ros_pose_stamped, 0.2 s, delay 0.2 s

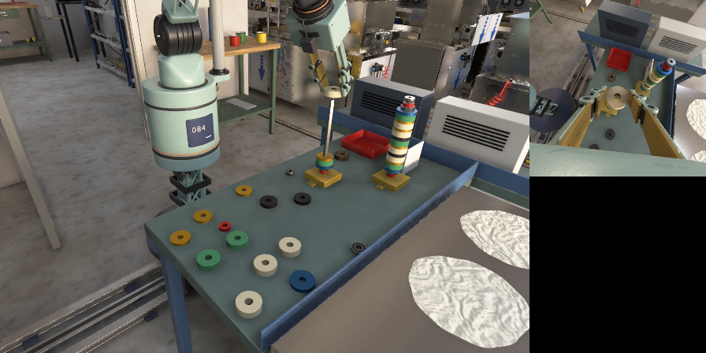R 672 115 331, -9 56 -83, 99 17 1, 54. Camera 1252 -669 609, -63 58 -52, 67 74 2
pose: {position: {x: 0.6723, y: 0.1146, z: 0.3309}, orientation: {x: -0.615, y: -0.731, z: -0.193, w: 0.223}}
gripper: {position: 0.0539}

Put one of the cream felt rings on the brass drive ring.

pose: {position: {x: 0.6520, y: 0.1408, z: 0.3238}, orientation: {x: -0.613, y: -0.730, z: -0.194, w: 0.231}}
gripper: {position: 0.0456}
